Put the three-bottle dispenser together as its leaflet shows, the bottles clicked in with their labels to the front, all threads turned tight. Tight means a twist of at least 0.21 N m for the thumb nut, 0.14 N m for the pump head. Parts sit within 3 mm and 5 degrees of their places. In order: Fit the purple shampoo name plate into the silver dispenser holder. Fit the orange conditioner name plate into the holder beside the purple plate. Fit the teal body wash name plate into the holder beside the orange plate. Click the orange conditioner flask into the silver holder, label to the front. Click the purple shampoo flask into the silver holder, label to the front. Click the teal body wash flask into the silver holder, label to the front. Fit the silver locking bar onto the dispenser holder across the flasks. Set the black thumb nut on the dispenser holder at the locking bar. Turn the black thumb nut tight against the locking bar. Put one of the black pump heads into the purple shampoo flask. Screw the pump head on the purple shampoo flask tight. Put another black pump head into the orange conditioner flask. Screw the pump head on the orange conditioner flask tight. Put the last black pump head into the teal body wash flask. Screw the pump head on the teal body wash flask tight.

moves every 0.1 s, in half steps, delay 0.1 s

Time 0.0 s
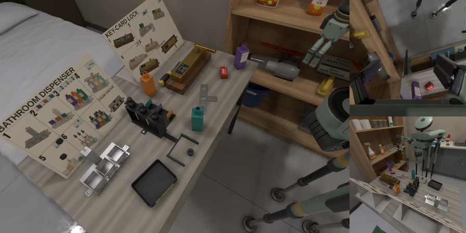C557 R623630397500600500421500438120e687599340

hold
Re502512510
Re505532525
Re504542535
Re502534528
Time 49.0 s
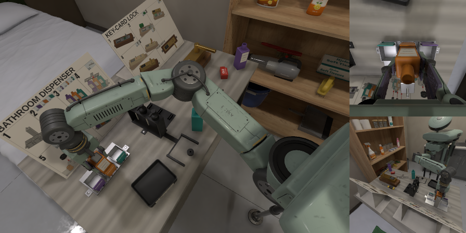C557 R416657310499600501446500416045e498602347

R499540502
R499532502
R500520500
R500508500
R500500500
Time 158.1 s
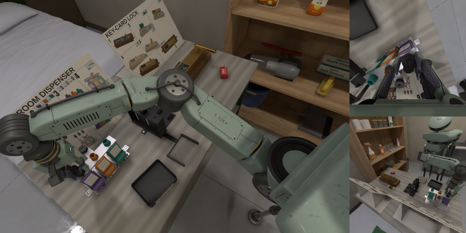C557 R408644297501600500410501457037e489596333

hold
hold
hold
R500490500
R500476500
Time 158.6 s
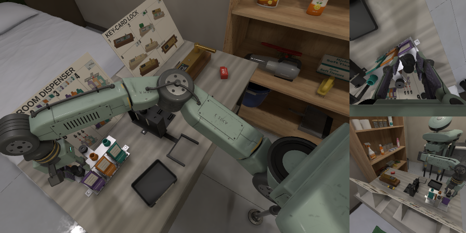C557 R408644297501600500410500457040e489596333

R498456499
R502444504500498500500
R516442524500484500500
R533450547500466500506
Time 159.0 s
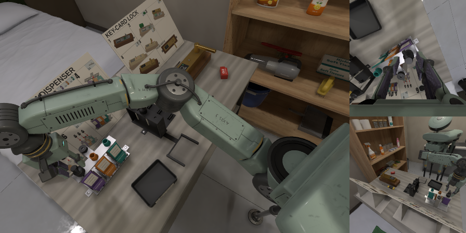C557 R409634298500600500411500455040e489594331

R549470568500446500500e550486553
R556488579500432500500e558496565
R557496581500424500500e558508565
R554498575500422500500e553514558
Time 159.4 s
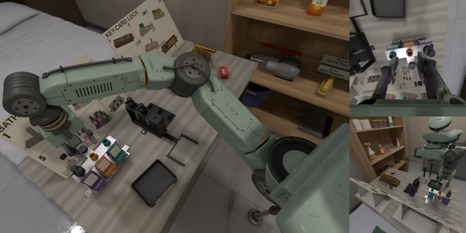C557 R419628313500600500438500422046e499591342

R552500571501420498500e550518553
R549502568501420498500e545520546
R549504568500420497500e547522543
R546504566500422497500e546522539
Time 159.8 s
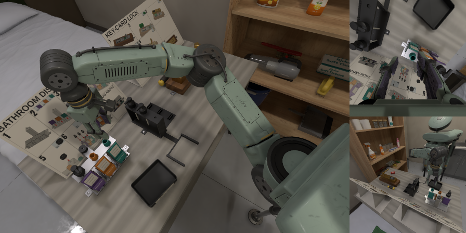C557 R431628329499600500494500400046e511595354

R548504567500422500500e547524537
R551506573500420500500e554520535
R553508577501422498500e562502529
R556510576501426498500e563504528
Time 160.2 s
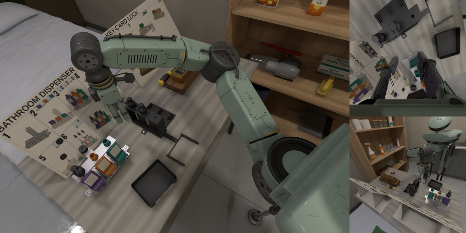C557 R442629344499600500551500414046e523600363

R549514566500440500500e559508524
R540518555498456499500e551498514
R525518535501474498500e533494507
R514516520501484498500e519502506
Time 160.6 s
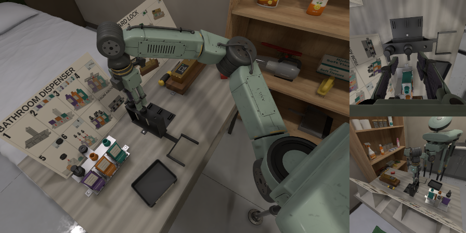C557 R452632358500600500581500441046e536600368

R503510508
hold
hold
hold
hold
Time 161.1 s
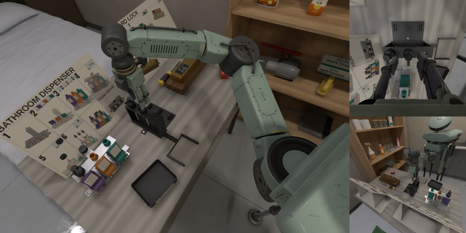C557 R453634359500600500584500445046e538601368

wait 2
R501508498500500500496
R501518498
R501534498500498500500
R501546498
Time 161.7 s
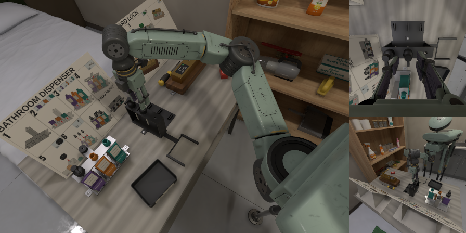C557 R453636359500600500584500445042e539602369

R501546498
R501536498
R501528498e507508504
R500520500
